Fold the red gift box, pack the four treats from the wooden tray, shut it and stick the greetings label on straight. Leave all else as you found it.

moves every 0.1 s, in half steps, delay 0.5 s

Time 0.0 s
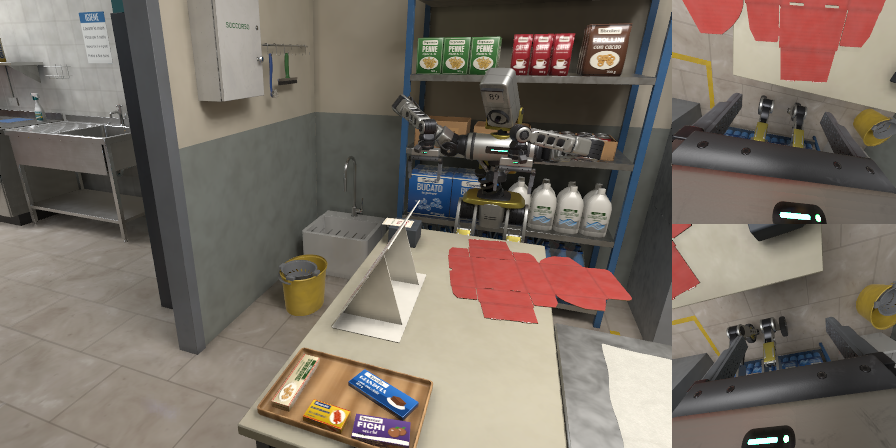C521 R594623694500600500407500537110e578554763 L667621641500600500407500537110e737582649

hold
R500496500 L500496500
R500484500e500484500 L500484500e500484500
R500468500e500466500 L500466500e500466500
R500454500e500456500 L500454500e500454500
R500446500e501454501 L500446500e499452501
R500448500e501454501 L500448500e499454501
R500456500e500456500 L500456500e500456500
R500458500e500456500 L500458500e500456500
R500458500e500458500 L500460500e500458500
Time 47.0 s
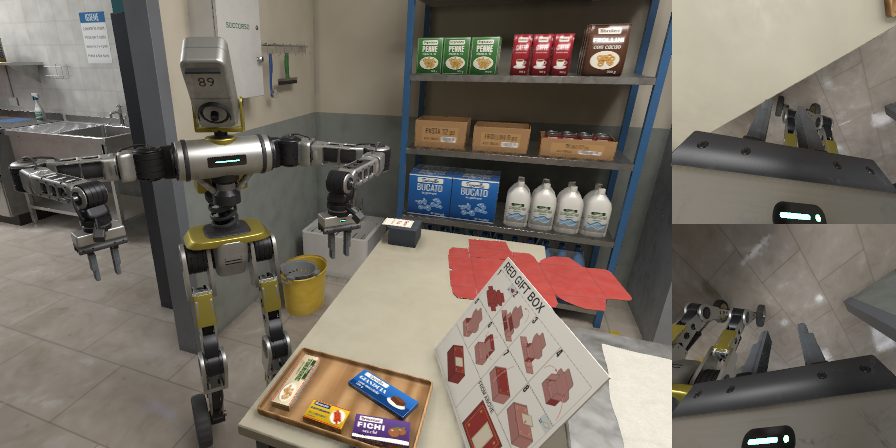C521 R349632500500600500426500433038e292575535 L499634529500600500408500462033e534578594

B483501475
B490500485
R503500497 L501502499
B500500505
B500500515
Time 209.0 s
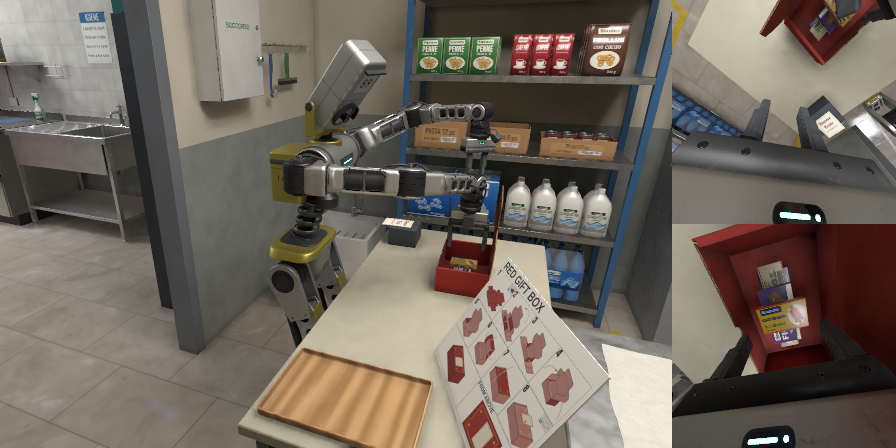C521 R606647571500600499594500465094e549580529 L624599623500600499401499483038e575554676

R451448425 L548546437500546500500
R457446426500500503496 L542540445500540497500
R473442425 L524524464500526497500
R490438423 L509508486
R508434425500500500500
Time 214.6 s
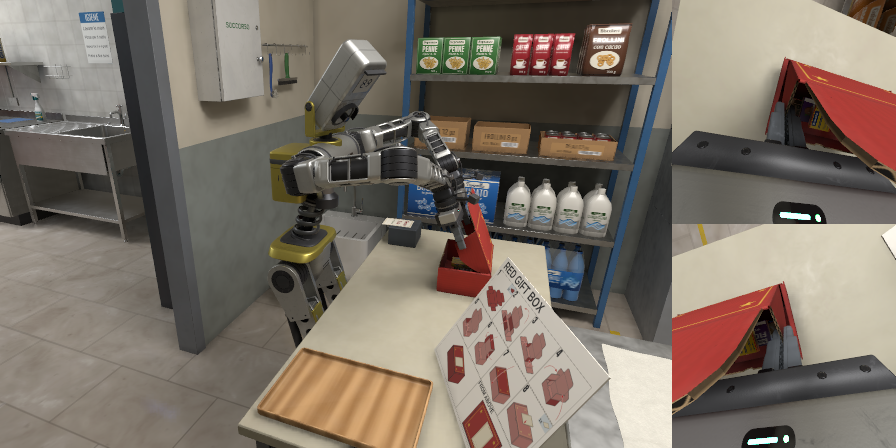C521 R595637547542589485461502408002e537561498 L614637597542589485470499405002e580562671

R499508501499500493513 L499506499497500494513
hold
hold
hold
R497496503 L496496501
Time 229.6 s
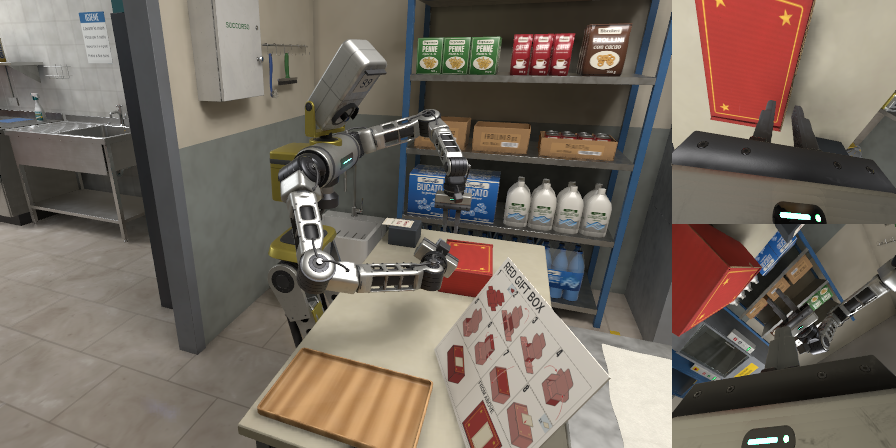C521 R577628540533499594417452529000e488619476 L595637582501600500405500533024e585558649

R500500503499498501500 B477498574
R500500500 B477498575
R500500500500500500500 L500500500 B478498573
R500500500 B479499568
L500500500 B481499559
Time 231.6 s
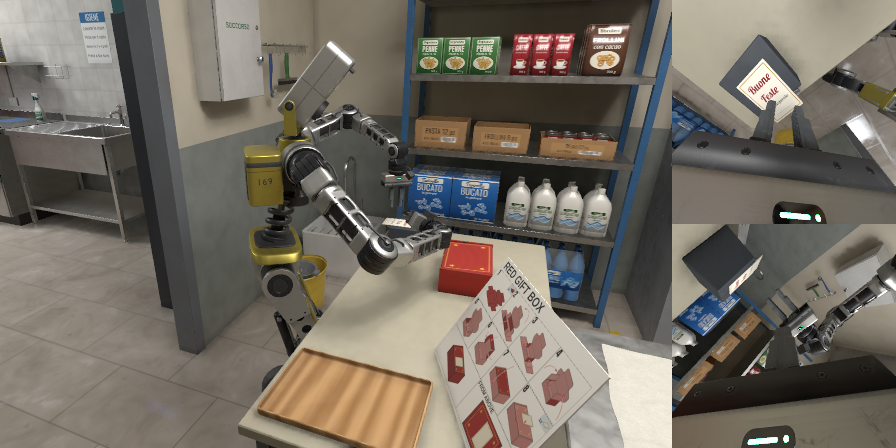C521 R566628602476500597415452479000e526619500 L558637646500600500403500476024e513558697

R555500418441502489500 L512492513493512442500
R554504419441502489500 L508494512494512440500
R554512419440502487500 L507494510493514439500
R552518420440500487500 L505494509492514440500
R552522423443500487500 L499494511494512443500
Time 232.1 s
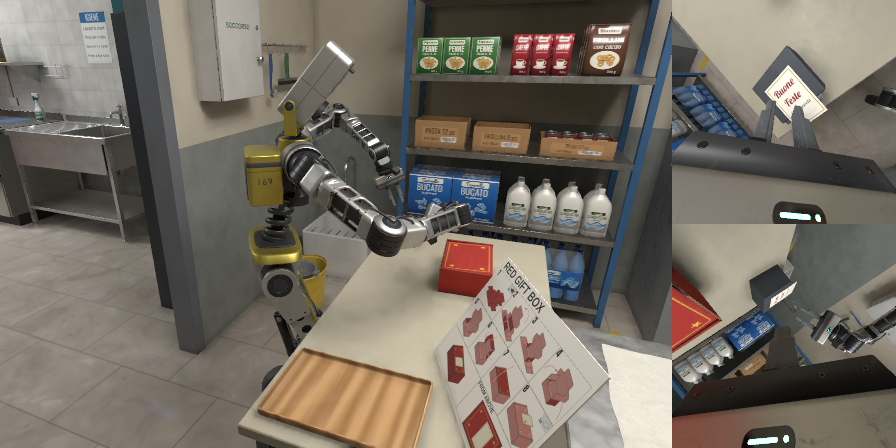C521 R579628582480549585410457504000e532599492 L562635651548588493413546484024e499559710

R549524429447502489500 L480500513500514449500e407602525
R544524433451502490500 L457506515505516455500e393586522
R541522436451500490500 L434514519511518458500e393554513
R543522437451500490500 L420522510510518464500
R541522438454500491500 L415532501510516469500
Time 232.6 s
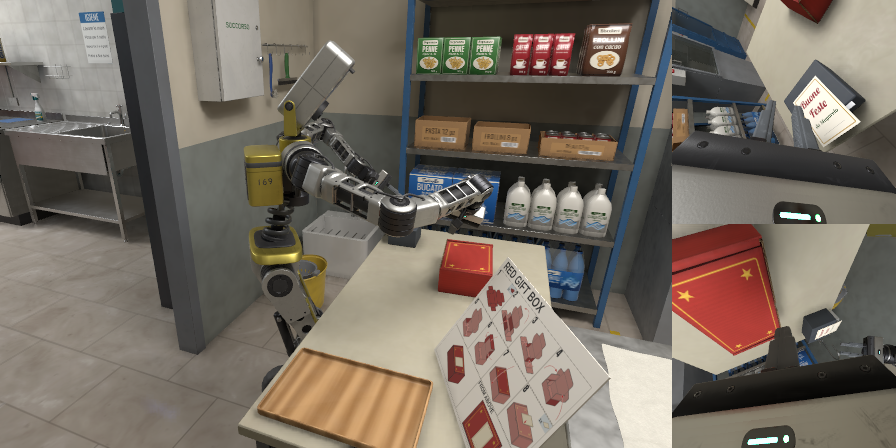C521 R592630562488585552406473523000e537590494 L563634653582555482443581488024e486574720

R526514460471500494500 L429554505508514474500
R509506486489498497500 L448576514507512478500
L478578517504508486500
L503566516
L511538512500502500500
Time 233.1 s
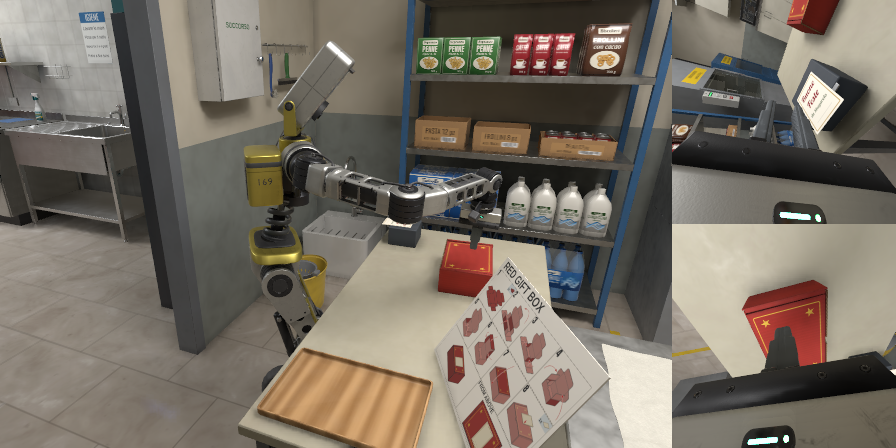C521 R605636544498600509405495532000e543585501 L548638656593524471474597499024e462591724

L504514504
hold
L500500500
L504500499
L525500491
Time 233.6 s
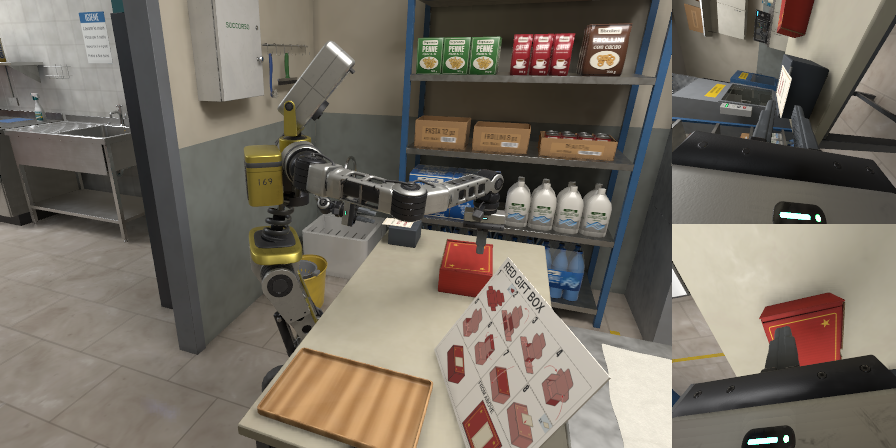C521 R607637540500600500405500531000e545585503 L540655660593514466487599504024e459598723

L549500483e540516491
L555500480
L548500481
L530502489
L516500494
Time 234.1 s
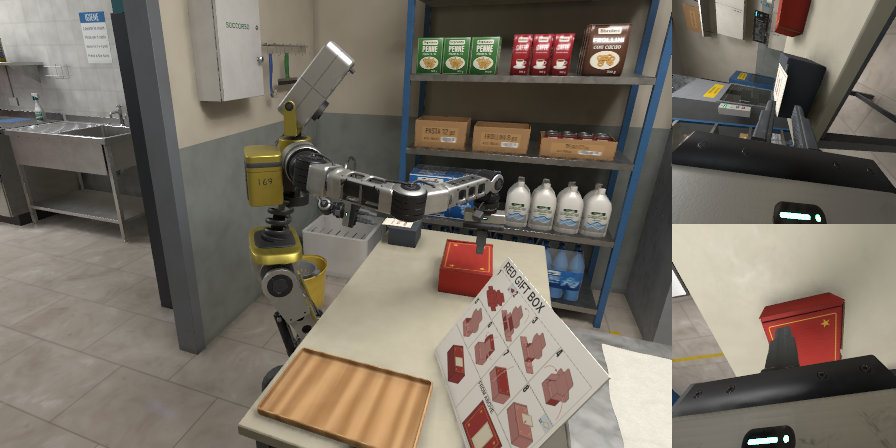C521 R607637541500600500405500531000e545585503 L542656660593514465487599505024e461599722

hold
hold
L500500500
L500500500500500500476
hold
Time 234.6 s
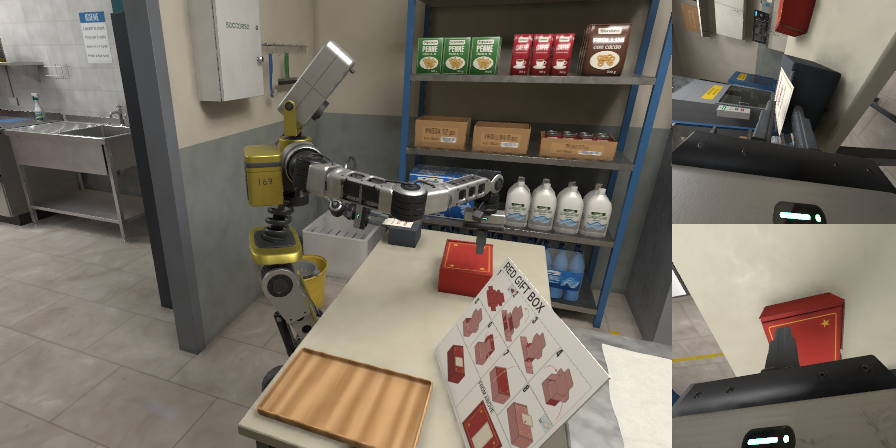C521 R607637540500600500405500531000e545585503 L553656656593514465487599505024e469603720

hold
hold
hold
hold
L491486505
L483464508
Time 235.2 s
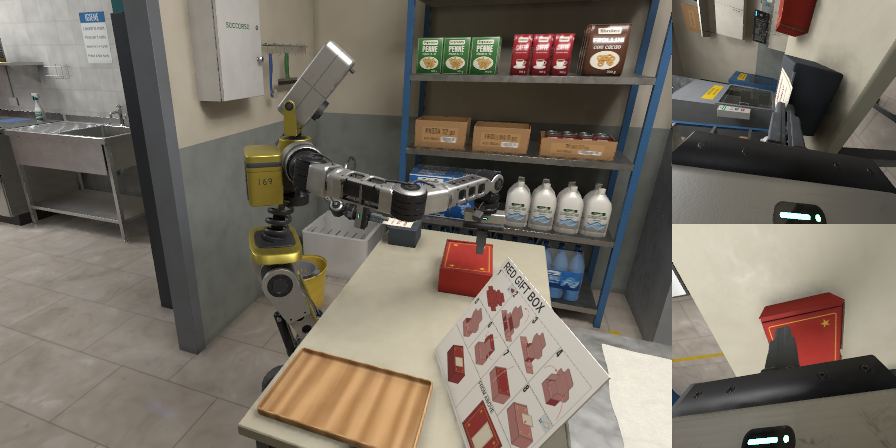C521 R607637541500600500405500531000e545585503 L553656656593514465487599505000e469602720

L474436510
L479416503
L498412477
L520422444
L541452417e577524484
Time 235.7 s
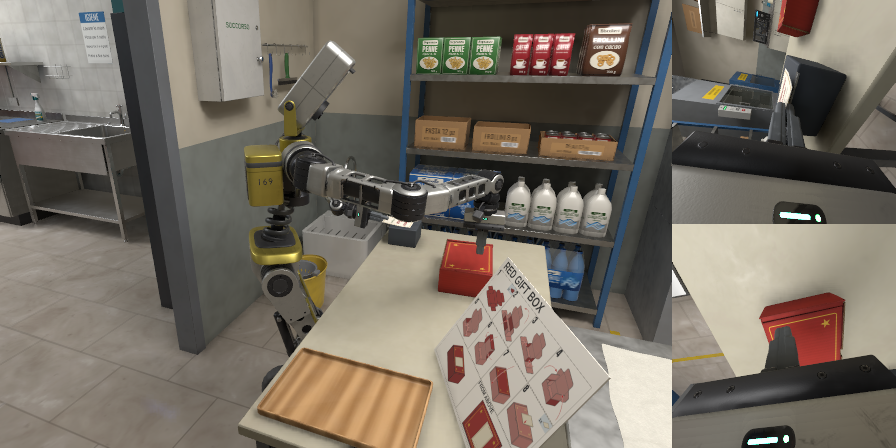C521 R607637540500600500405500531000e545585503 L552654656593514465487599505000e469602721

L554480402e614544465
L560498397501498499500e623552448
L560502397e618550434
L559502395500498500500e610542425
L560502397e600536417
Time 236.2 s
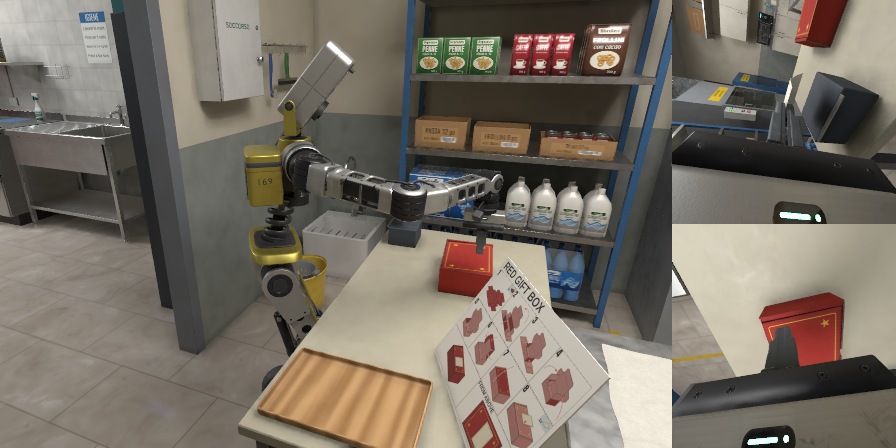C521 R607637541500600500405500531000e545585503 L552633649593514465487599504000e463594724

L560502397e589528411
L560500397e578524405
L559500395e569518400
L559502398500498500500e560514397
L560502400e551510395
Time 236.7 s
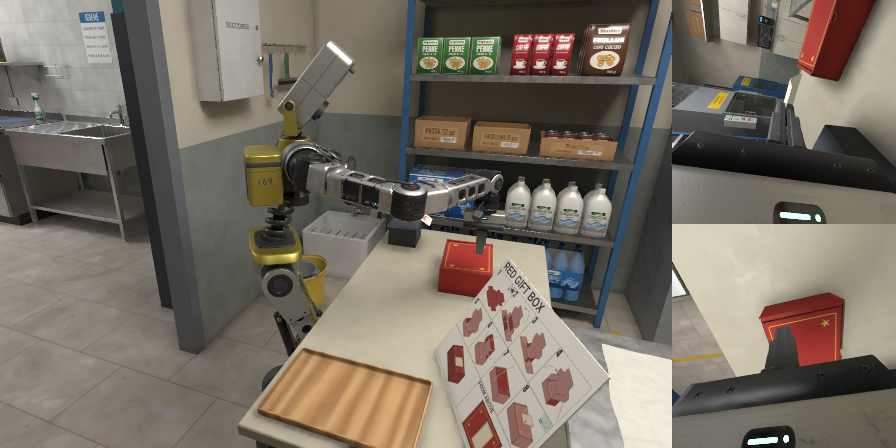C521 R607637541500600500405500531000e545585503 L570633619593514466487599505000e499608705

L559502398e542506394
L557502402e534500394
L554502411
L543502429
L532502446
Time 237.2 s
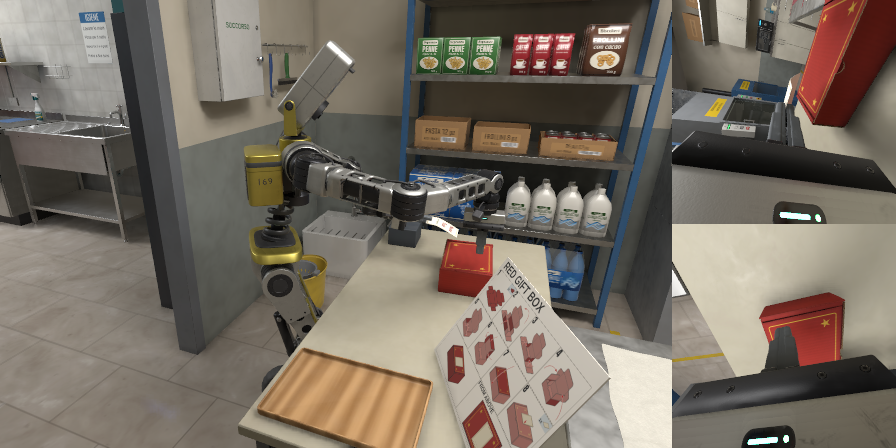C521 R607637541500600500405500531000e545584503 L584633594593514467487599505000e515612684

L518502473499498501500
hold
L500502503500500500500
hold
L500504500
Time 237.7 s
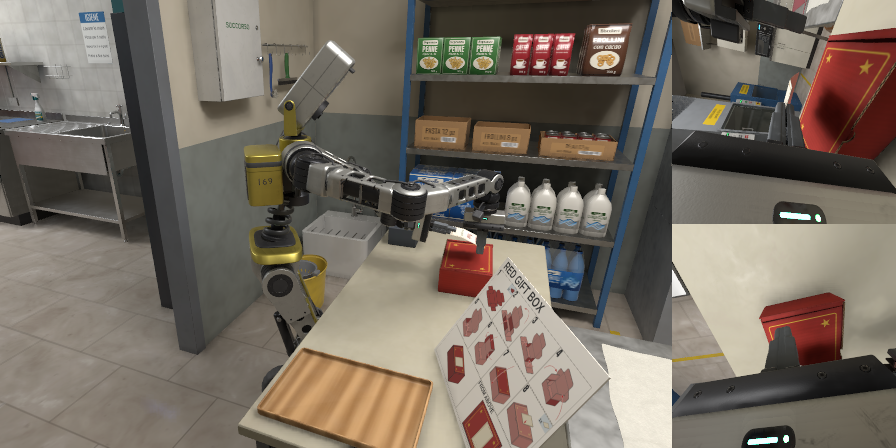C521 R607637540500600500405500531000e545584503 L598633571594514467487599505000e523612657

L499518501
L497534503
L497542503
R503502506 L494542500
R515510535 L493542501e493514493
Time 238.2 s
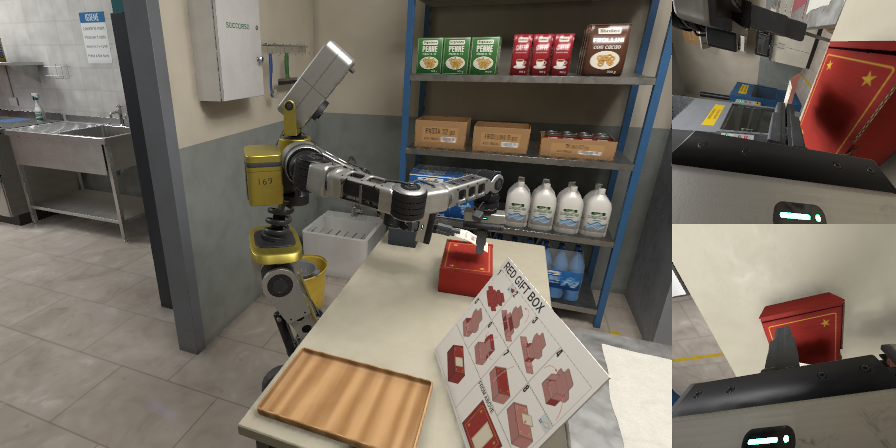C521 R607637541500600500405500531000e545584503 L600633568594514468487599504000e523612652

R528520567 L494542503
R534526582 L496538504
R531530579 L493534504
R525540564 L493522501
R519550548
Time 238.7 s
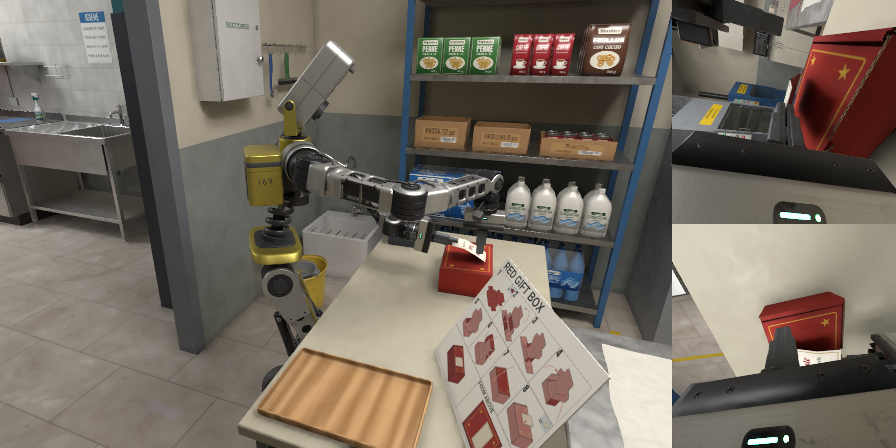C521 R607637542500600500405500531000e545584504 L598643569594514468487599504000e521616651

R510552526
R504544510
R503526500
R500514500
R500508500
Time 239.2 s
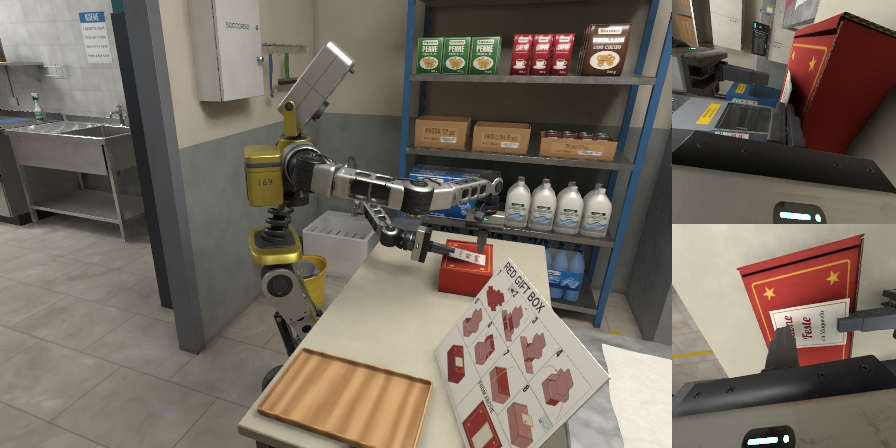C521 R615648562500600500405500531000e554589525 L597651569594514468487599504000e518620650

R500508500
hold
hold
L501494499
L501488499500500500515
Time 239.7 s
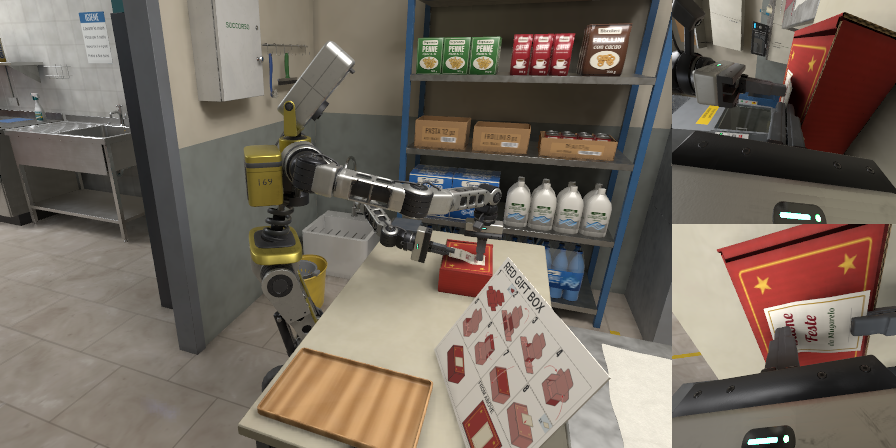C521 R616654563500600500405500531000e554592527 L597651569594514468487599504000e518620650

L501490499
L500496500
hold
L499500501
L480498510
R500506500 L458496516
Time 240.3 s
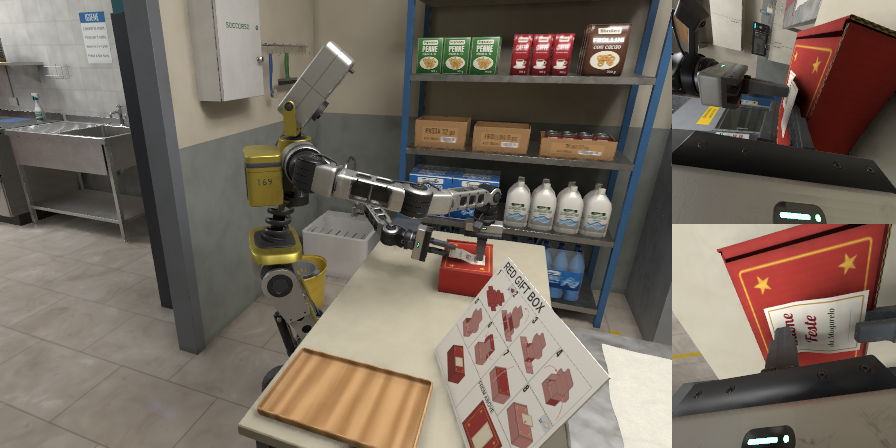C521 R616654563500600500405500531000e554592527 L597649569594514468487599505015e519619650

R497494500 L447496519
R491482502 L451496517
R465484512 L470496511e496500520
R441498521
R454514515 L500498500
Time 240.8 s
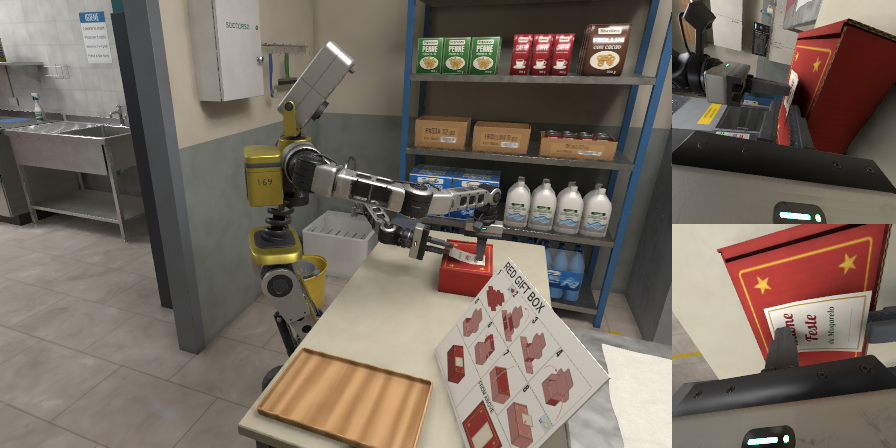C521 R616654563500600500405500531000e554592527 L594648570594514468487599505015e519620652

R483516505
R497514500
R500508500
R499494501
R488482505 L500502500
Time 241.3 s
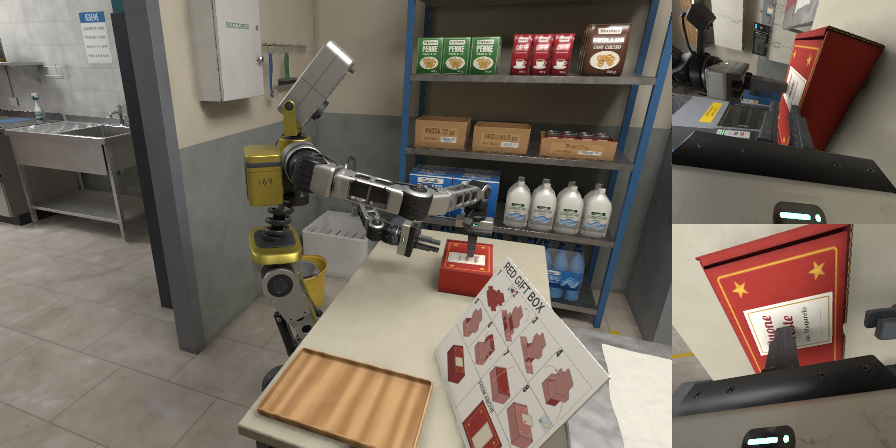C521 R608652566500600500405500531000e552591521 L586647573594514468487599505015e517621659

R461486514
R440500520
R455512513
R486514505
R499514501
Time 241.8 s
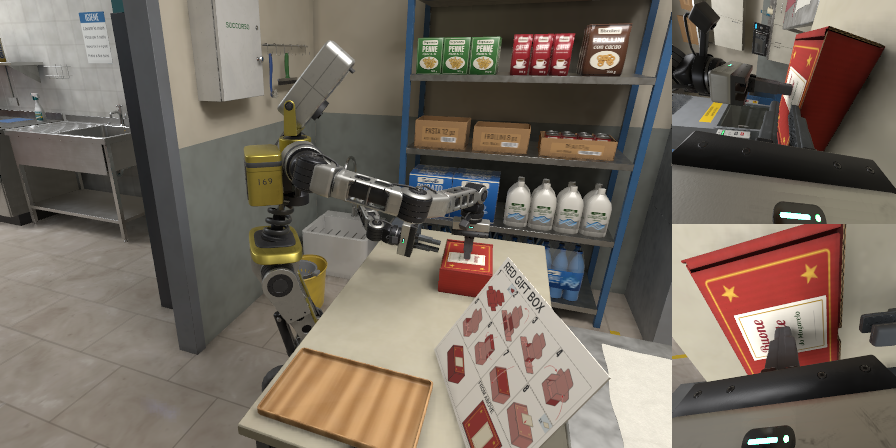C521 R606653566500600500405500531000e551592520 L586647573594514468487599505015e517621659

R499512501
R500508500
hold
hold
R500484500 L492488526517516501500
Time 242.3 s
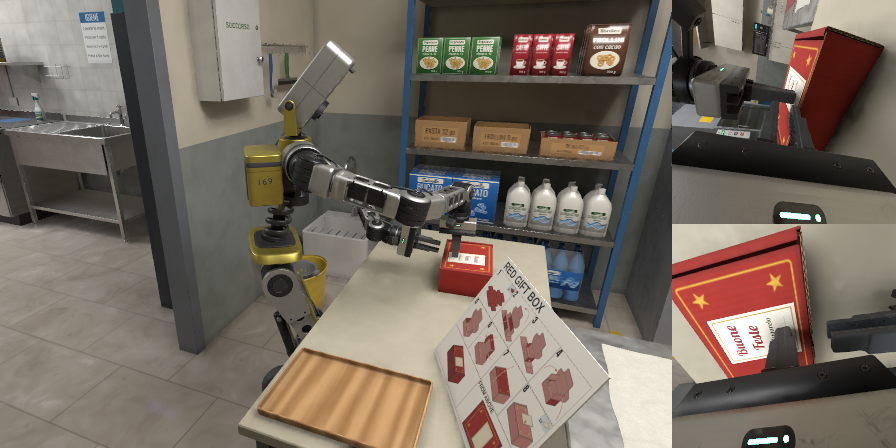C521 R597654569500600500405500531000e549593515 L586647573594514468487599504015e517621659

R496456498500500500510 L482474554535532503500
R486428488500500500507 L478466568541538503500
R470420470500500500509 L474466564541540503500e518392600
R449436446e469468431 L477468564542540502500e511378587
R428458430500500500516e452474414 L480470567542540502500e502370574
R419468422 L481474568542540502500
